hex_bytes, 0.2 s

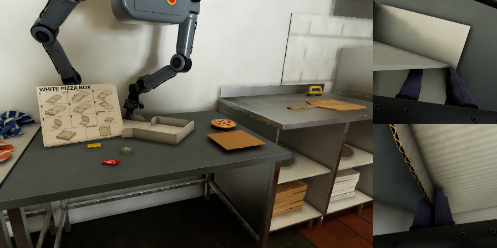R -377 442 1456, -32 94 15, -43 0 -90, 8. L -654 430 1173, -14 91 -38, -58 24 78, 40. Base. Camera 461, 1 31 95, 100 -2 0

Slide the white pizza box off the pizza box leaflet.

800800800800800800FF1800800800800800800930800800800
